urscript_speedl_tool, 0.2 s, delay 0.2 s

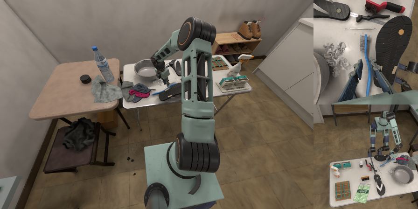R 84 652 653, 29 95 15, 66 -8 -74, 24. Base. Camera 729, 0 83 56, 100 0 0

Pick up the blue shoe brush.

speedl(in_tool([-0.001, -0.005, 0.091, 0.00, 0.00, 0.00]), a=5)
rq_move(211)
set_base([0.000, 0.000, 0.00])
